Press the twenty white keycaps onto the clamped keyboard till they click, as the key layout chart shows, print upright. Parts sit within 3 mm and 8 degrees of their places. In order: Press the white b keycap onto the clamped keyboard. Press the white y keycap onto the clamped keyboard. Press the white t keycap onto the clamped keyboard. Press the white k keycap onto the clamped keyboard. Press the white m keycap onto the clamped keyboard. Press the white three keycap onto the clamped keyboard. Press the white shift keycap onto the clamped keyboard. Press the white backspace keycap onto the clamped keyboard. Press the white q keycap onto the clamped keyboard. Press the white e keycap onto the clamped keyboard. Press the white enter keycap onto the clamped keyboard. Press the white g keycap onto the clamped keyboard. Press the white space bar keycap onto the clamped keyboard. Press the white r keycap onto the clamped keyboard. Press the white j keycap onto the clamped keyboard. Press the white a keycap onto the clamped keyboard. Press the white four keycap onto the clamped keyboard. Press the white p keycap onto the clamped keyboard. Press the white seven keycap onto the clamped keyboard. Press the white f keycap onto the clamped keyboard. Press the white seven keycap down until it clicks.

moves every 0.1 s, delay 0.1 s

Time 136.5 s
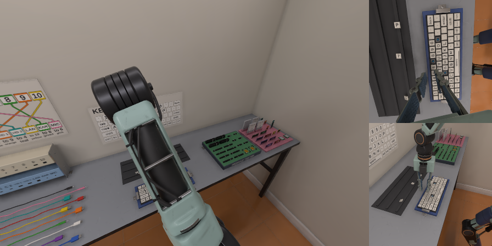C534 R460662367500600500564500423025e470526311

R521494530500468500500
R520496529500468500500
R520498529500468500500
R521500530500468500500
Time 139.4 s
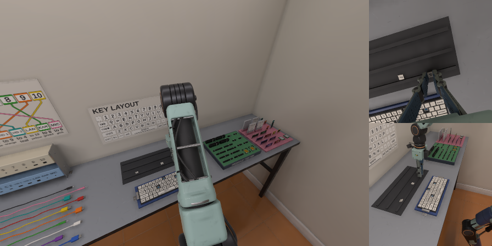C534 R484669401500600500591500542015e493541337

R500492500
R500484499500499500500
R501485494500491500500
R501492488500482500500
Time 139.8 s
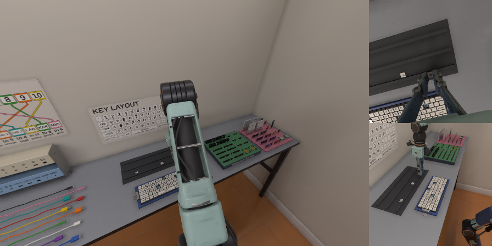C534 R484664401500600500590500544015e493539336

R501494482500474500500
R500494478499469501500
R501496477499467500500
R502498477499466500500
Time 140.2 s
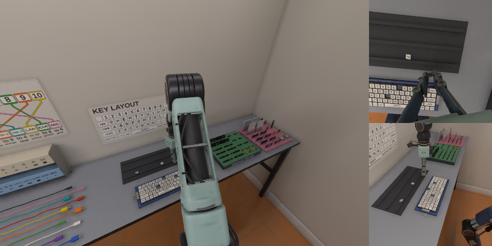C534 R484662393500600500565500576015e498533331

R501499477499466500500
R501499478499467501500
R501501478500468501500
R501503478500468500500
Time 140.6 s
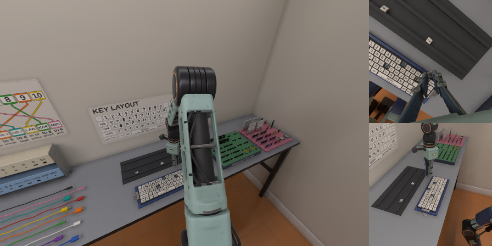C534 R485661383500600500518500598015e503528327

R501504477499467500500
R501505477499467500500
R502505481500473501500
R501505486500480500500
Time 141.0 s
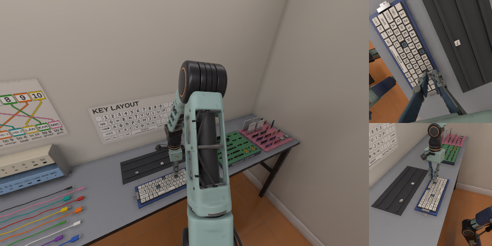C534 R486663373500600500470500595015e507525324

R500503493499489500500
hold
hold
hold
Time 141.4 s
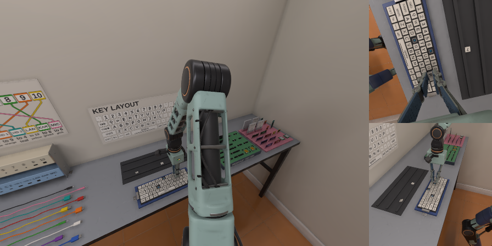C534 R486664370500600500457500590015e509524324

R501505500
R501509500
R500507500501500500500
R500503500501500500510
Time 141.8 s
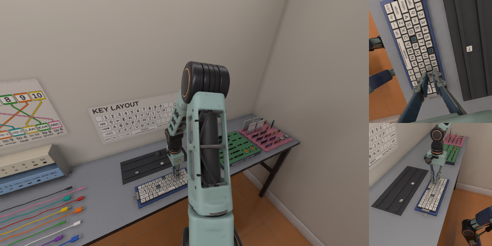C534 R486667370500600500457500590015e509525325

R500501499500500500505
hold
hold
R500500501
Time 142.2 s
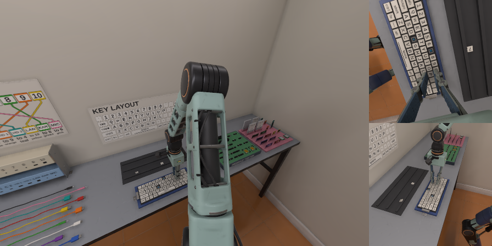C534 R486667370500600500457500590020e509526325

R500497500
R500494500
hold
hold
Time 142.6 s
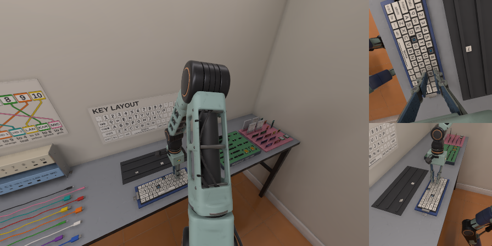C534 R486665370500600500457500590020e509525324

hold
R500500500500500500488
hold
hold
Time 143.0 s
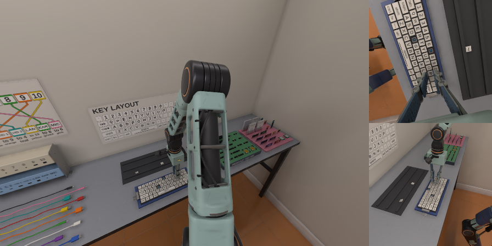C534 R486665370500600500457500590016e509525324

hold
R500504500
R500513500
R500514499
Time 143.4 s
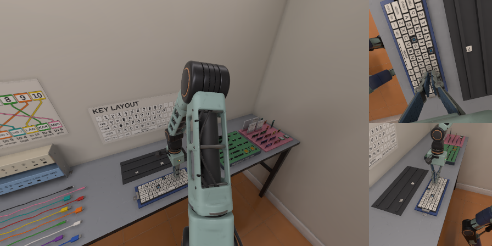C534 R486667370500600500457500590007e509525325

R500509499
hold
hold
R500500500
R499492500500501500518
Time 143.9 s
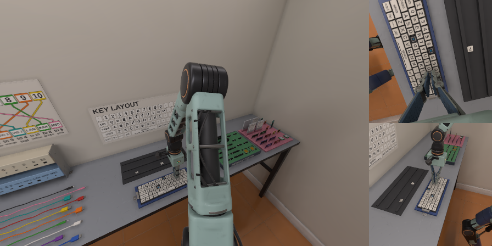C534 R486667371500600500457500590007e508526326

R496488504500508500500
R492489509500517500500
R488493514500523500500
R485494516500527499500
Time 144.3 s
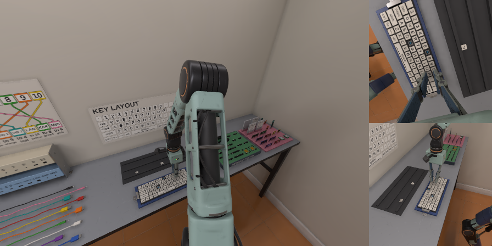C534 R484664372500600500469500595024e507524324

R484494517500530499500
R484495517500530500500
R485497517501529500500
R485498517501529500500
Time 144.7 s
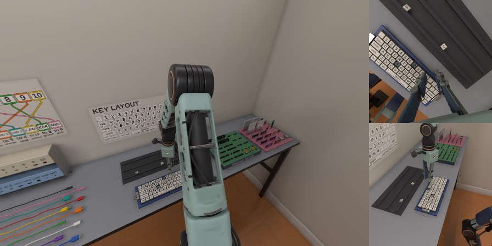C534 R477661379500600499512501599025e500526325

R484499516500530500500
R485500517500529500500
R485502517501529499500
R484503516501529499500
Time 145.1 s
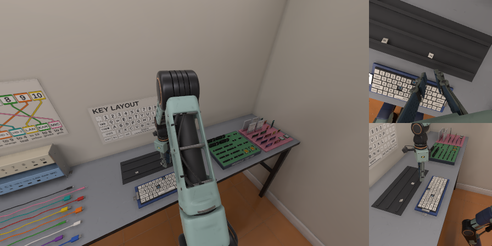C534 R470661387500600499555501584025e493530328

R484504516501530500500
R485505516501529500500
R488505513500523500500
R490505510500517500500
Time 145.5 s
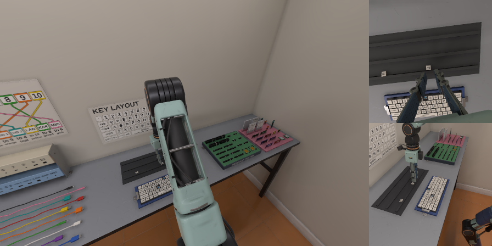C534 R464662394501600500586500552025e484536330

R496503506501509500500
hold
hold
R500509500
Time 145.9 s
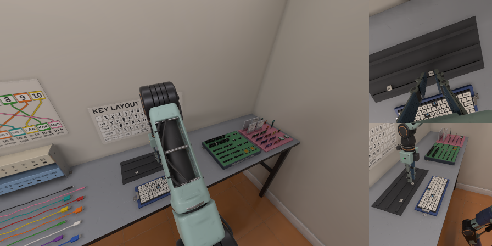C534 R461663396501600500593500537025e481539332

R501517500
R501517500
R500512500
R499506500
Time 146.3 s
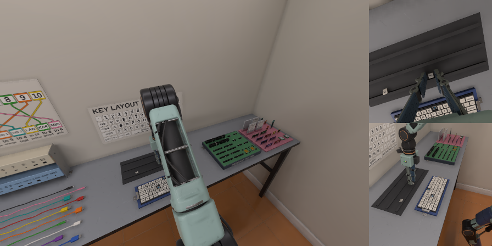C534 R461669396501600500593500537025e481542333

R500502500
R500501500500500500486
hold
hold
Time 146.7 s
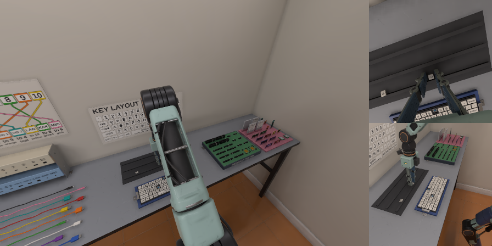C534 R461670396500600500593500537022e481542334

hold
hold
R500501500500500500494
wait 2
R500488500
R500478499500498500500
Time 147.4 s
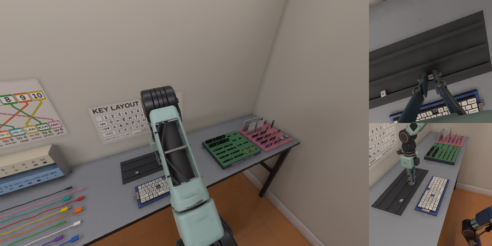C534 R461670397500600500593500537015e481542334

R501480495500491500500
R502491490499484500500
R503495485499477500500
R504495482500473500500
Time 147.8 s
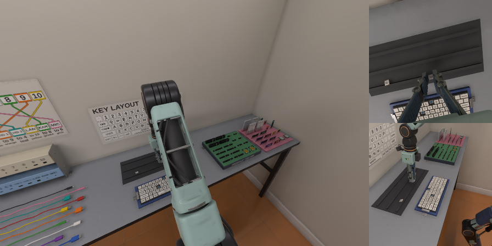C534 R462663394500600500587500549015e483537331

R504495482500471500500
R503497481499470500500
R503499481499471500500
R504499481499471500500
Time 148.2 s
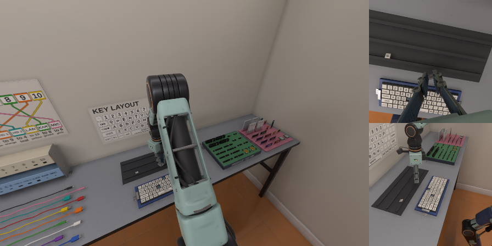C534 R463661386500600500558499581015e488532328

R504500481499471500500
R504501481499471501500
R503502481499470501500
R504503482500471500500
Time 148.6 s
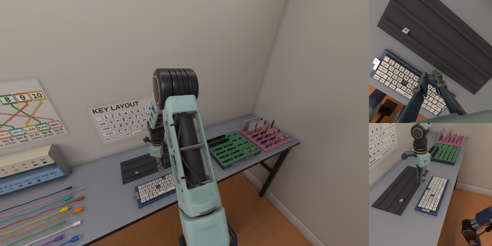C534 R465662378500600500517500599015e493528325

R504504481500471500500
R503505481499472500500
R502504485499476500500
R502504489500482500500
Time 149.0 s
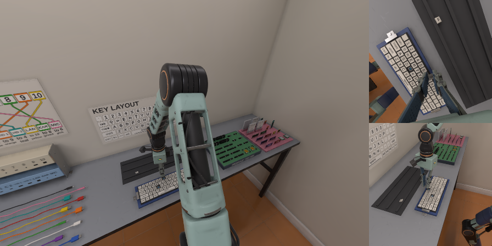C534 R467663370500600500473500596015e497526324

R502503494500491500500
R500501498
hold
R500500500500500500500
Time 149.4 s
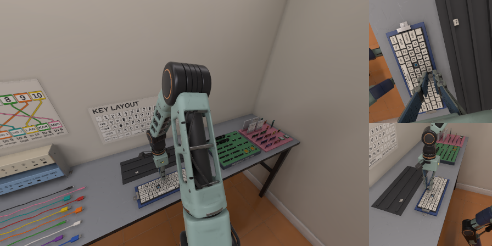C534 R467664366500600500457500590015e498525324

R500501500
R500505500
R500508500
R500507501
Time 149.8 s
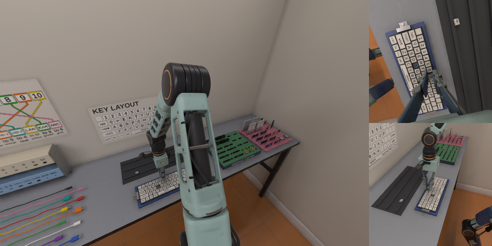C534 R467666366500600500457500590015e498526324

R500503500500500500510
R500501500500500500505
hold
hold
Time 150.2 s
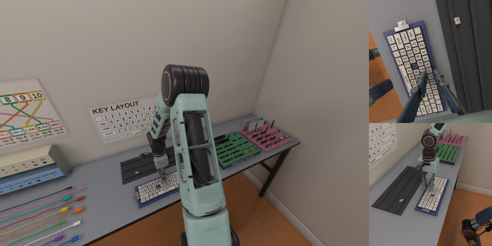C534 R467667367500600500457500590022e498527325

hold
R503497502
R505494503500500500488
hold
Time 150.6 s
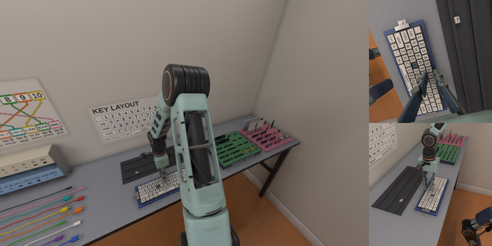C534 R468666367501600500457500590019e498526325

R501498500
hold
R500501500
R500509500
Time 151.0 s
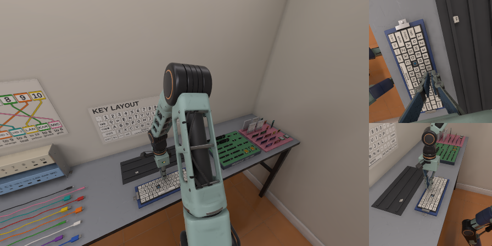C534 R469665367500600500457500590007e499526324

R500515500
R500512500
hold
R500510499500500500500
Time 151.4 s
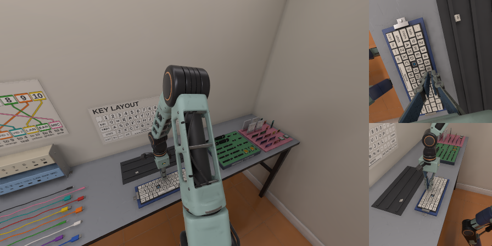C534 R468668368500600500457500590007e498527327

hold
hold
R500500500
R499492500500501500518
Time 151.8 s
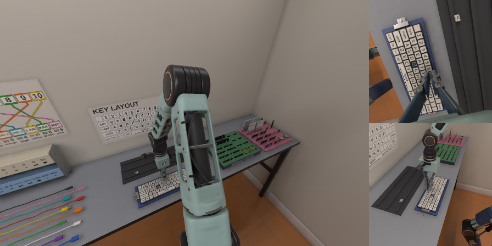C534 R468667368500600500457500590007e498527326

R491487502500508500500
R483487504500517500500
R475490508500525500500
R471492509500529499500
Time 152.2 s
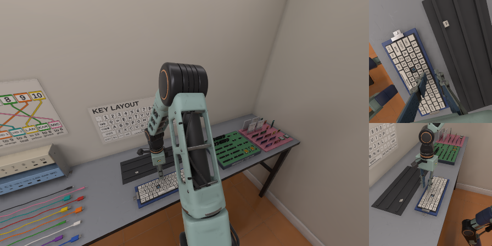C534 R463663368500600500474500596025e497525323

R469493509500531499500
R468495508501531500500
R470497508501530500500
R470499509500530500500
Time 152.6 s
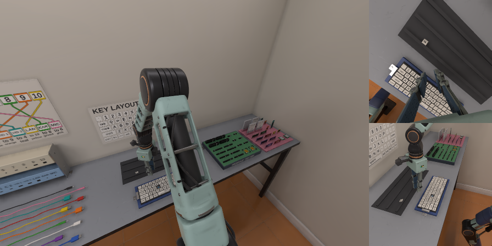C534 R450660372500600500521500598025e486527322

R469501509500530500500
R469503509501531500500
R469505508501531500500
R470507508501530500500
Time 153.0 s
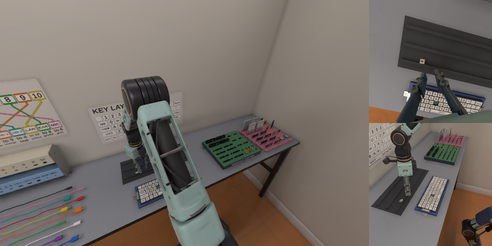C534 R436660376500600500563500578025e475532322

R474508507501525500500
R481506505500518500500
R490503503500510501500
hold
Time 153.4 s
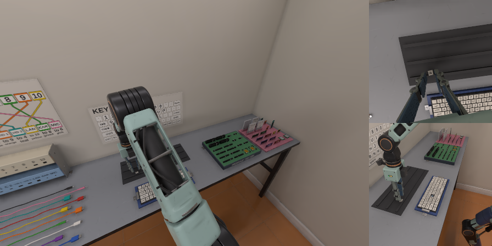C534 R426663379501600499585500553025e466539323

hold
hold
R501510500500500500500
R502518501
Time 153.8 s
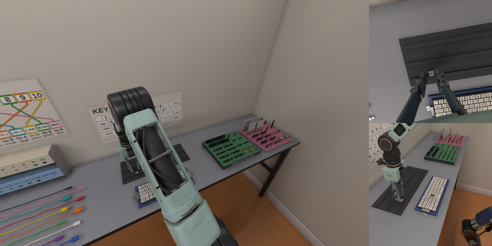C534 R426664379500600500585500552025e466539323

R501517501
R500511500
R500507500
R501507500500500499486
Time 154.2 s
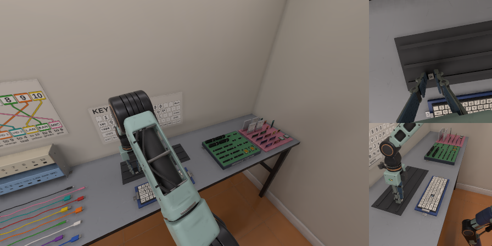C534 R426669379499600500586501552025e464543325

hold
hold
hold
R500501500
R499500502500500500494
